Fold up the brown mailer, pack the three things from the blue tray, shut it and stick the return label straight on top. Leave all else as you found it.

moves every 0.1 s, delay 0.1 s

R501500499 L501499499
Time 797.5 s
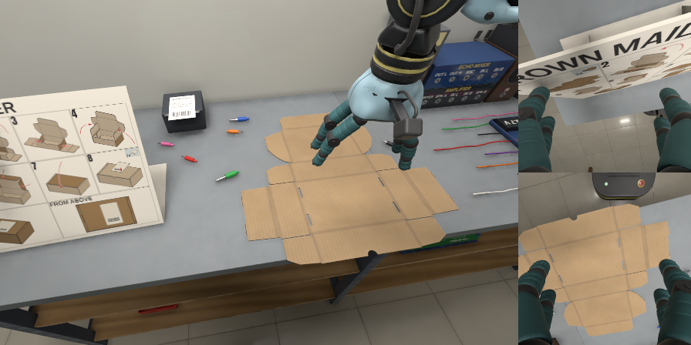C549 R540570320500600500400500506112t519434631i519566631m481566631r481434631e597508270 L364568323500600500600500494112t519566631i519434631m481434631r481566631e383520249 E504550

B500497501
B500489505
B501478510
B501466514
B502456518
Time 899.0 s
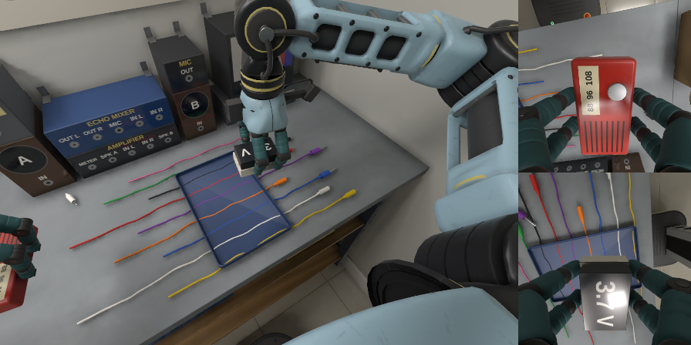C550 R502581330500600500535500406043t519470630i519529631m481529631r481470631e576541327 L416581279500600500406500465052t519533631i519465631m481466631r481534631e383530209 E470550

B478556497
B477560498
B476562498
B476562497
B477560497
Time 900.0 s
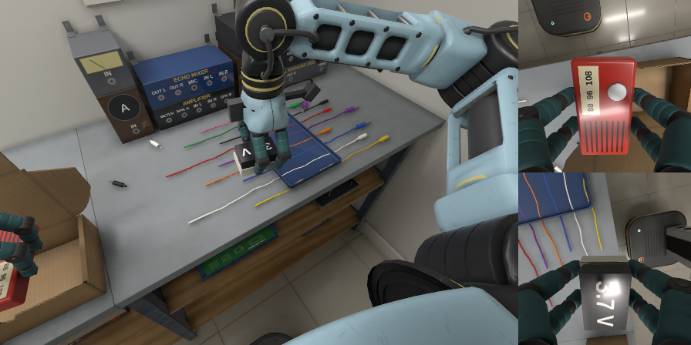C549 R502581330501600500535500406043t519470630i519529631m481529631r481470631e578541328 L416582279500600501406500465052t519533631i519465631m481466631r481534631e384530211 E470550

B494514499
B498506500
B498509500
B496518499
B493530499
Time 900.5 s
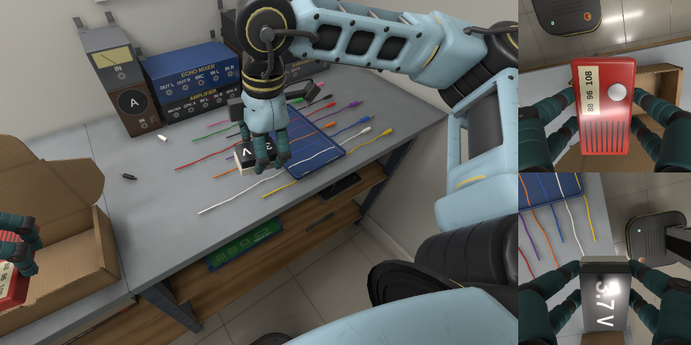C550 R502582330500600499534500406043t519470630i519529631m481529631r481470631e575541326 L415581279499600500406499465052t519533631i519465631m481466631r481534631e381530208 E470550

B490540499
B487549498
B486556498
B485561498
B484563498
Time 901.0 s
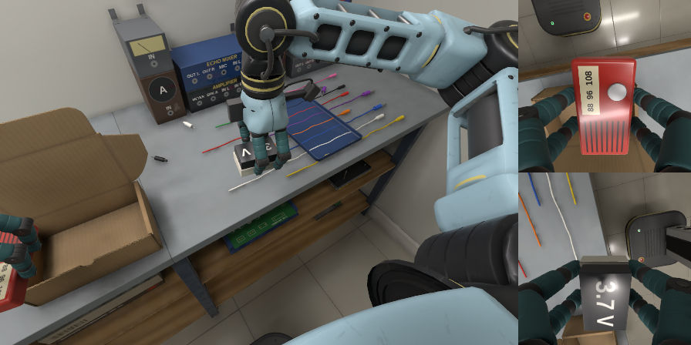C550 R502581330500600500535500406043t519470630i519529631m481529631r481470631e577541327 L416581279500600500406500465052t519533631i519465631m481466631r481534631e383530210 E470550

B484564497
B484562497
B485559498
B486554499
B488546498
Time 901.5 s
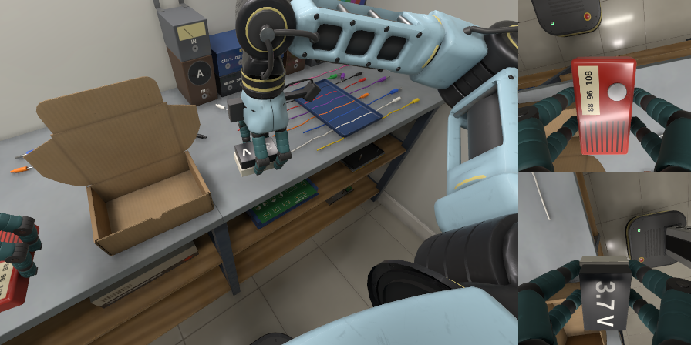C549 R502581330500600500535500406043t519470630i519529631m481529631r481470631e577541328 L416582279500600501406500465052t519533631i519465631m481466631r481534631e383530210 E470550

B491537498
B493527499
B496516500
hold
hold
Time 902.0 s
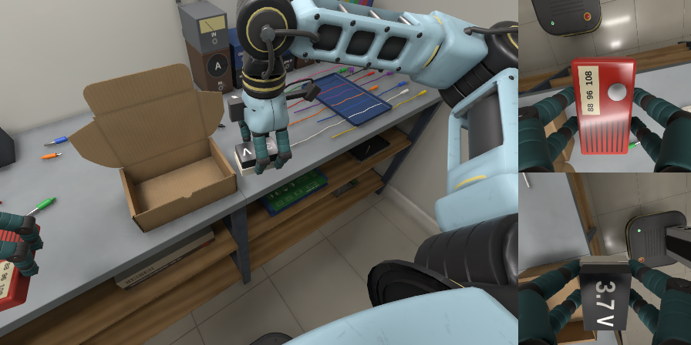C549 R502581331501600500535500406043t519470630i519529631m481529631r481470631e578541328 L416582280500600501406500465052t519533631i519465631m481466631r481534631e384530211 E470550

B500500500
Rt500515497 E512502
E538506
E567510
E583512
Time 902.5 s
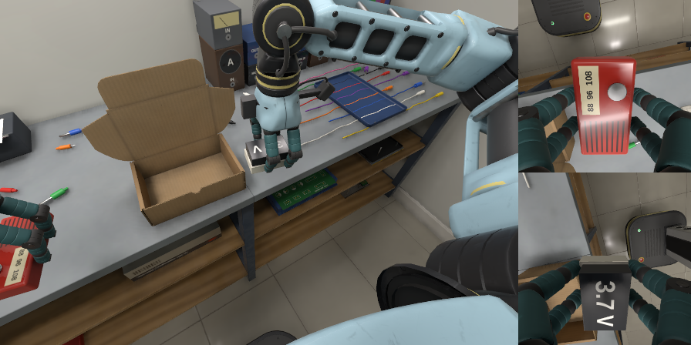C551 R515581329500600500522500403043t519470631i519529631m481529631r481470631e589540318 L423581290500600500403500477052t519533631i519465631m481466631r481534631e381529225 E477551

E576511
E550507
hold
hold
hold
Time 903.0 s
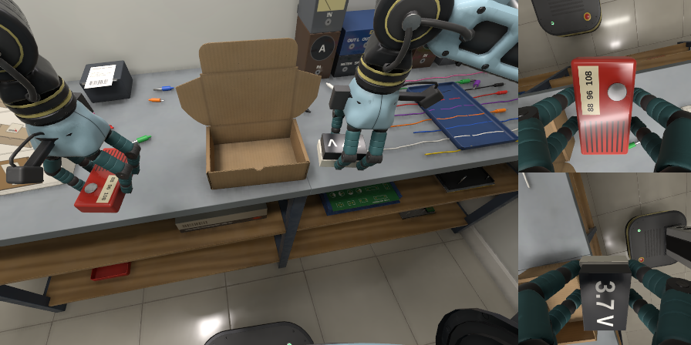C553 R540580323500600500496500400043t519470631i519529631m481529631r481470631e608540292 L441580309500600500400500503052t519533631i519465631m481466631r481534631e384529258 E493553

hold
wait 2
L517504514500498500500
L533508530500497500500
L546512541500496500500
L550512544501496500500
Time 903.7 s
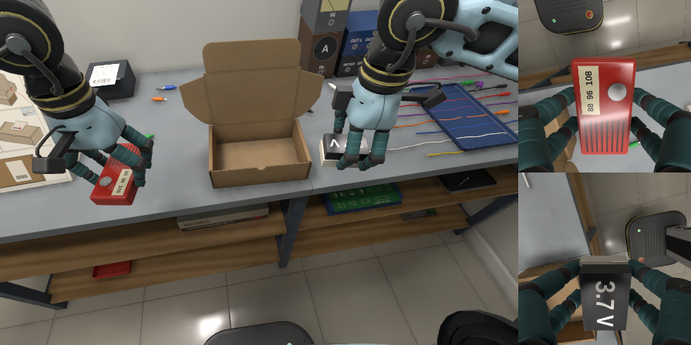C553 R540580323500600500495500400043t519470631i519529631m481529631r481470631e608540292 L446582314500600500400500502052t519533631i519465631m481466631r481534631e388527264 E493553

L550512544501495500500
L549512543501495499500
L548512543501495499500
L548513543502496499500
L548513542502496500500
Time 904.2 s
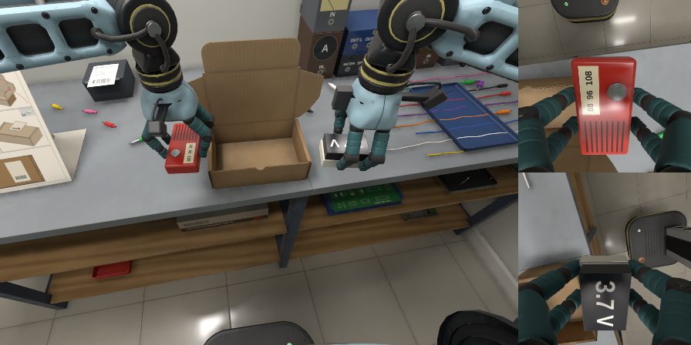C553 R540580323500600500495500400043t519470631i519529631m481529631r481470631e608540291 L469588336500600498400499494052t519533631i519465631m481466631r481534631e414528288 E493553

L546515541502496500500
L540520535502496499500
L531527528502497499500
L520537518
L511545510502499500500
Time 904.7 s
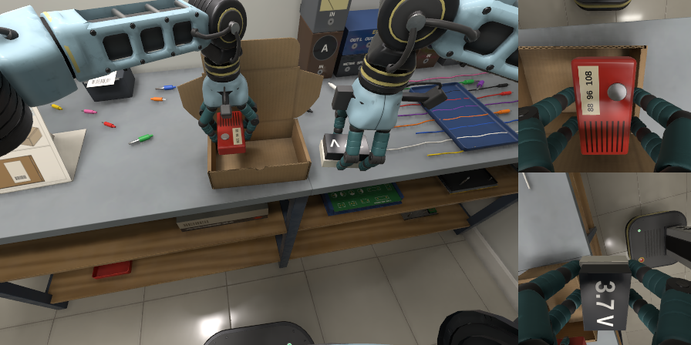C553 R540580322500600500495500400043t519470631i519529631m481529631r481470631e608540291 L487598352500600499401499488052t519533631i519465631m481466631r481534631e437537296 E493553

L504552504
R497500501 L501553500
R488504515500498500500 L500543499
R477509531500495500500 L499530499t500488498i500519496m500518496r500482497
R468512542500494500500 L498515499t500496499i500506499m500506499r500494499
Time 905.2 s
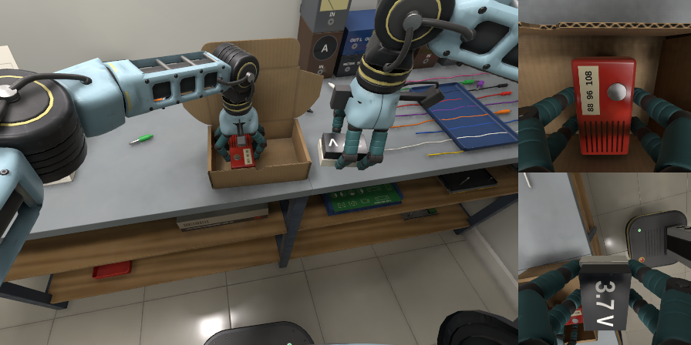C553 R538581326500600500497500400043t519470631i519529631m481529631r481470631e604540295 L489619354499600500401499488052t519533631i519465631m481466631r481534631e440548298 E493553

R465514545501493500500 L498506499t500501500i500499500m500499500r500501500
R465513545501493500500 Lt500503500i500497500m500497500r500503500
R466514545501493501500 L499498499t500505500i500495500m500495500r500505500
R469518542501494501500 L499493499t500508500i500494500m500494500r500507500
R472523537502495501500 L499484498t500506500
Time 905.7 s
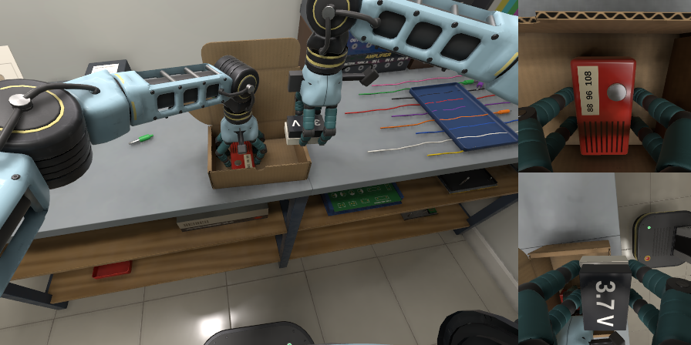C553 R523588346500600498507498400043t519470631i519529631m481529631r481470631e585542307 L489621354500600500401500488060t519537631i519461631m481462631r481538631e440548298 E493553

R479531528502496501500 L499469498t500503500i500498500m500497500r500503500
R485535519502497500500 L499455498t500493500i500507500m500507500r500493500
R492527510 L495449497499504499500t500488500i500513500m500513500r500488500
L491450496499510497500t500488500i500512500r500488500
L481456495498518496500t500488500i500512500m500512500r500488500
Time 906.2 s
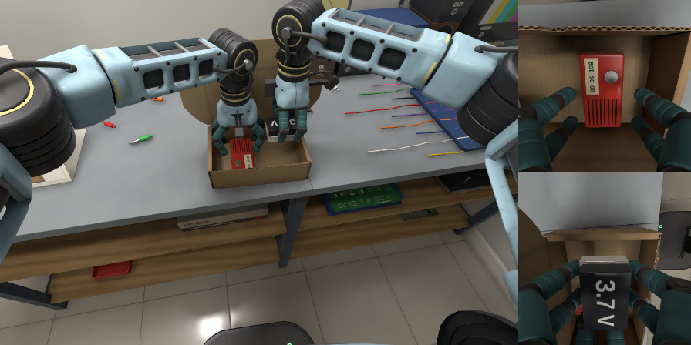C553 R516600356500600499513499401043t519470631i519529631m481529631r481470631e576547310 L488605354500600500400500490052t519534631i519466631m481466631r481534631e436539296 E493553

L473463493498525495500t500497500i500504500m500504500r500496500
L466470492497532494500t500489498i500516496m500517496r500483496e470488492
L460474491496537493500t500498500i500503500m500503500r500497500e469493492
L457476491496541493500t500489498i500516496m500516496r500484496
L456477491496542493500t500501501i500498501m500497501r500502501
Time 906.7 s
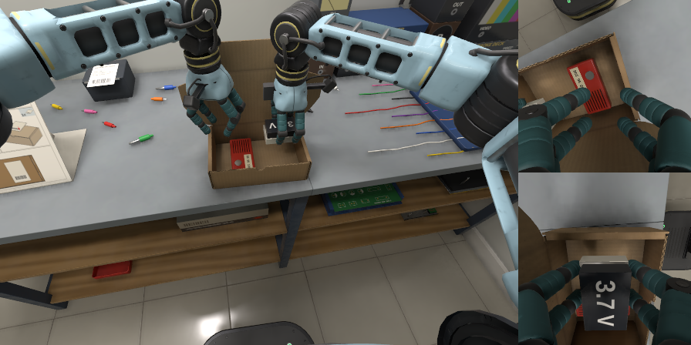C553 R515601357500600500512500401043t519470631i519529631m481529631r481470631e577547311 L475590351508600495406510534027t519523630i519479630m481480630r481521630e422534292 E493553

L457477490496542492500i500497501m500497501
L459479490496539493500m500493502
L471486493497528495500r500504501
L486493496
hold
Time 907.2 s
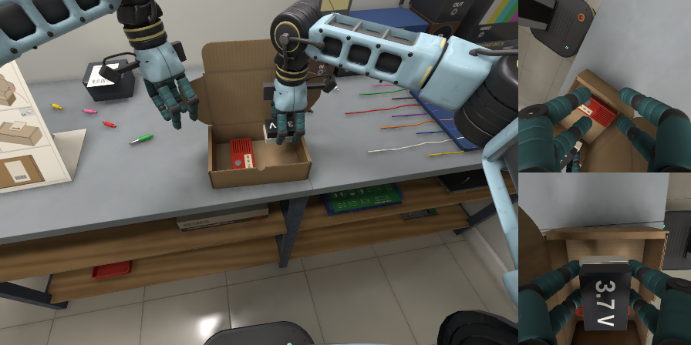C553 R516601357500600500512500401043t519470631i519529631m481529631r481470631e577547311 L459582348513598484440520577030t519523631i519477631m481477631r481522631e414534289 E493553

hold
hold
R500516498 L489496503508509492500
R499533498 L479492508516518484500
R499546498 L471489511521523479500
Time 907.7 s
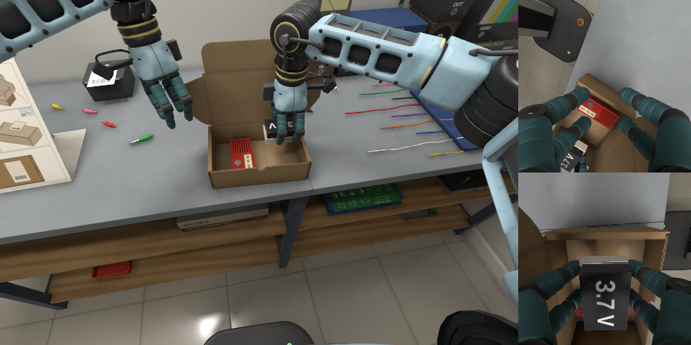C553 R515604357500600500512500401043t519470631i519529631m481529631r481470631e576549311 L456581348517598488447520582030t519523631i519477631m481477631r481523631e408535287 E493553

R499545498501500501500e498517501 L471489513522524479500
R500537498 L476491517520522481500
R501527499t500512498i500479494m500479494r500521494 L483494523517519483500
R501514499t500504500i500493499m500493499r500507499 L493500530512514488500
Rt500499500i500501500m500501500r500499500 L500504535508509492500
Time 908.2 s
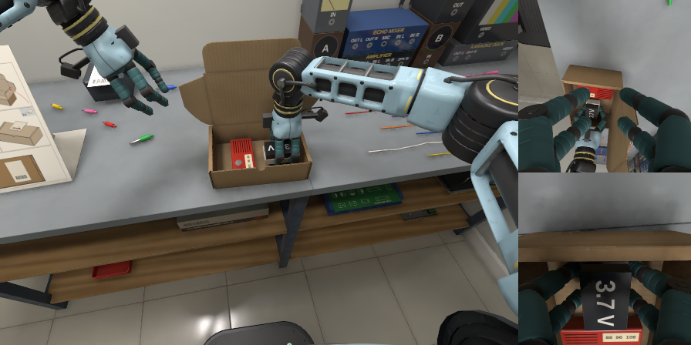C553 R515621357500600500512500401043t519470631i519529631m481529631r481470631e577555311 L447577357544589506482503598030t519523631i519477631m481477631r481523631e400541283 E493553

Rt500497500i500503500m500503500r500497500 L504504526
R501499499t500495500i500505500m500505500r500496500
R501493499t500494500i500507500m500507500r500494500
R501483499i500507500m500507500
R501466499t500498500i500504500m500504500r500497500
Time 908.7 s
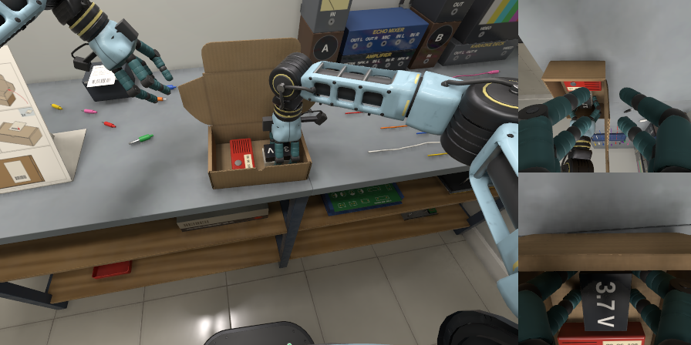C553 R515621356499600500512500401056t519463631i519535631m481535631r481464631e577554311 L447578366549587507488499599030t519523631i519477631m481477631r481523631e406542287 E493553

R502451499500501500500t500506500i500493500m500493500r500507500
R508444499498504500500t500512500i500488500m500488500r500512500
R516444499496509500500t500512500i500488500m500488500r500512500
R528450500493516500500t500502500i500496500m500496500r500504500
R538455501490522501500t500510498i500484496m500484496r500516496
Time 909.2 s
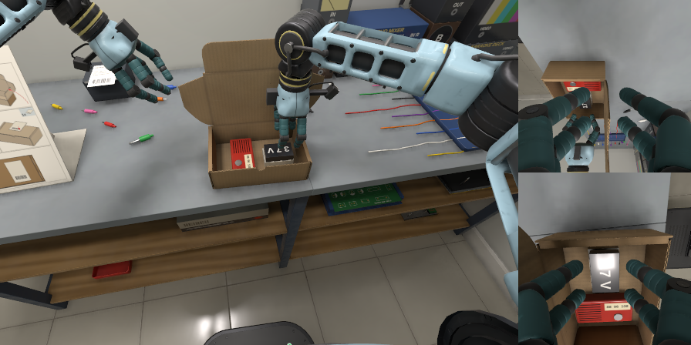C553 R519599357499600498505498400038t519473631i519528631m481528631r481473631e581545309 L447578366549587507487499599030t519523631i519477631m481477631r481523631e406542287 E493553

R546461503489525503500t500503499i500495499m500495499r500504499
R549465505490523505500t500513497i500483495m500483495r500517495
R548470507494515510500t500499501i500502501m500502501r500498501
R544474511499504515500t500505499i500492498m500492498r500508498
R539479515506491521500t500495502i500508503m500508503r500492503
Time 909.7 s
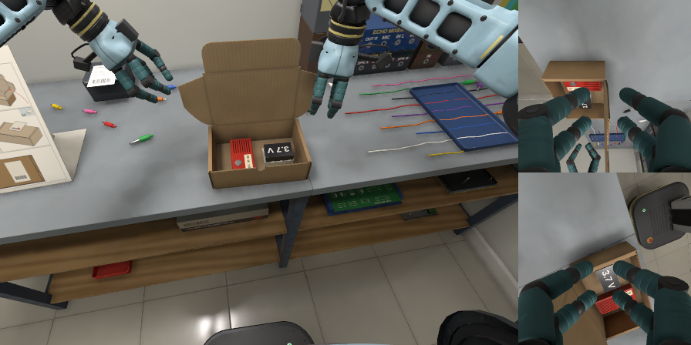C553 R538583359487598487476484404020t519480630i519516629m481517629r481484629e592542304 L447578366549587507487499599030t519523631i519477631m481477631r481523631e406542287 E493553

R532484520513482526500t500497501i500506502m500506502
R521489524517480528500
R510494527519483528500
R493501531520491526500
R482506531519499524500 L499500499
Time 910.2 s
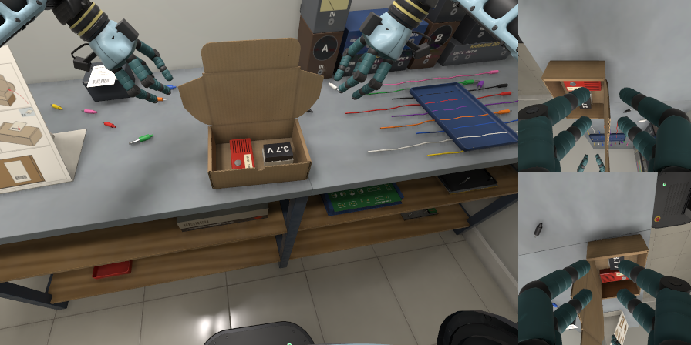C553 R548577370451587498504501400029t519477631i519522631m481522631r481477631e599548300 L447578366549587508487499599030t519523631i519477631m481477631r481523631e406542287 E493553

R483506522513502516500
R490503510
R496500502
R498499499501501501500
hold
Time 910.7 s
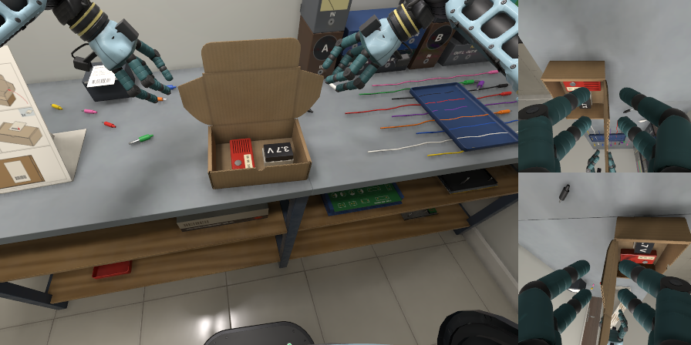C553 R543579377436576510502515401030t519477631i519523631m481523631r481477631e600551299 L447578366549587507487499599030t519523631i519477631m481477631r481523631e406542287 E493553

hold
R489512498499500500500t500505500i500495500m500495500r500505500 L514503501t500495500i500504500m500504500r500496500
R479524497 L527507503500500499500
R472533497498500500500t500501500i500499500m500499500r500501500 L537510505r500496500
R473533497498504500500t500503499i500494498m500494498r500507498 L537510505497497499500i500502500m500502500
